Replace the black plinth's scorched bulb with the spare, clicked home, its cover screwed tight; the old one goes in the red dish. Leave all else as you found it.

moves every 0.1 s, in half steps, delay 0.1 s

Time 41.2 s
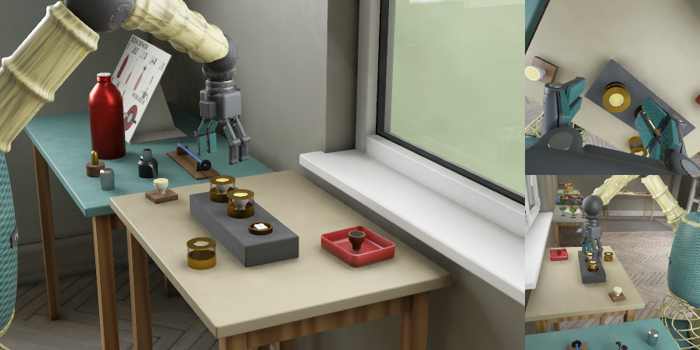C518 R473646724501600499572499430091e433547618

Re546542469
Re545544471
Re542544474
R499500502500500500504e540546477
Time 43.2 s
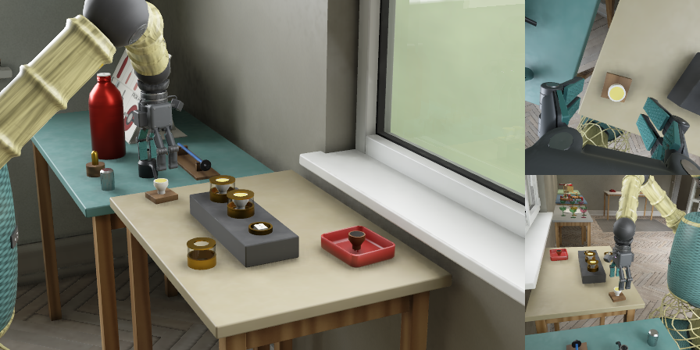C518 R432659755500600499553499415095e432555644

R500500500500500500492
R502508497
R505520494502500501481
R508536493e516516499
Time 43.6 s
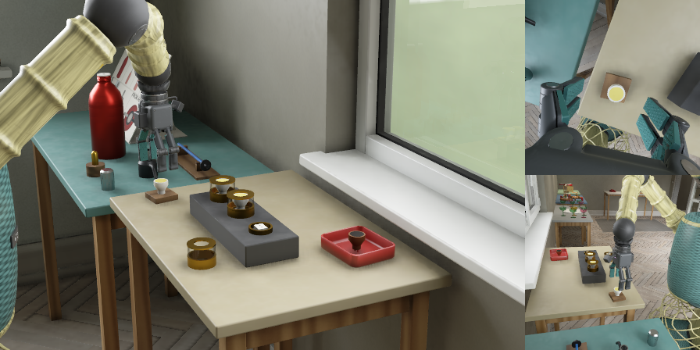C518 R432660754500600500553499415095e432555644

R508546493500500500469e516520505
R504546495e511516508
R501536498500500500474e507512510
R500526500e504510508
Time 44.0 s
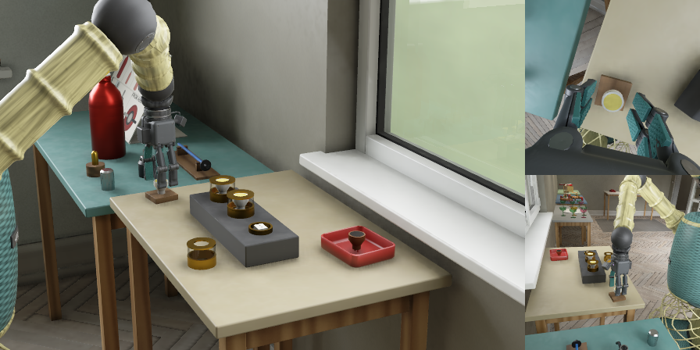C518 R433670753500600500553500415059e435558645

R500520500e504508505
R498512499
hold
R500500500
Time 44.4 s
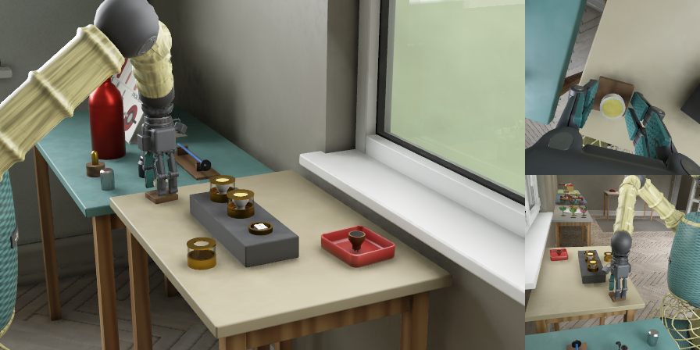C518 R433673753500600500553500415056e436560646

R502500501500500500460
R500500500500500500460
R500498500500500500460
R500498500500500500460
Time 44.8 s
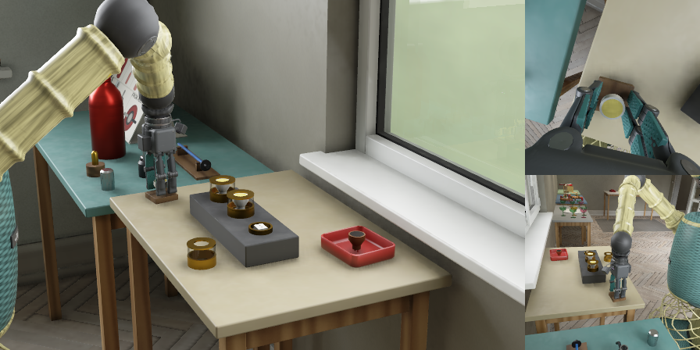C518 R433673753500600500553500415034e436560646

R500500500500500500490
R499500502500500500490
R499498502500500500490
R500490500
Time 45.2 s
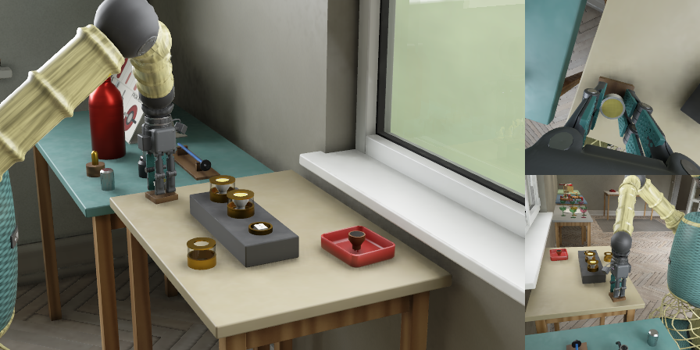C518 R433673753500600500553500415031e436560646

R498480499
R498466499
R500460500e495486486
R500462500e497490488
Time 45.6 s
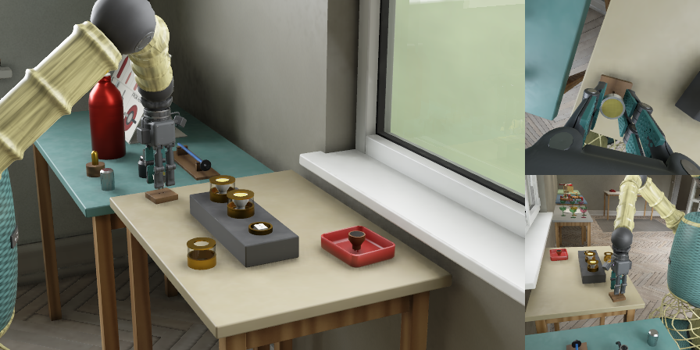C518 R433667753500600500553500415031e434557644

R500472500e497492490
R500486500
R500496500
hold
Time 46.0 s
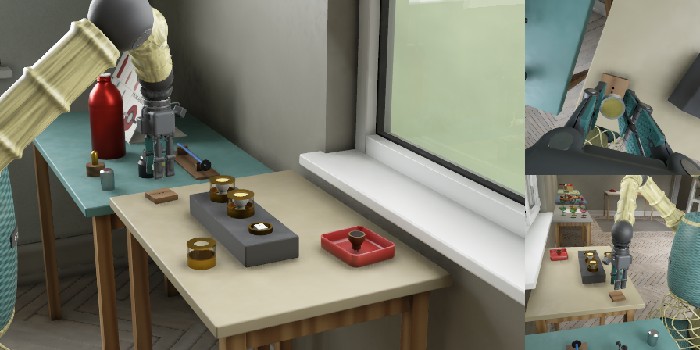C518 R433663753500600500553500415031e434556643

hold
R500484500
R500466500501498498500
R501440498500488500500e497486478
R504424491500478500500e504490468
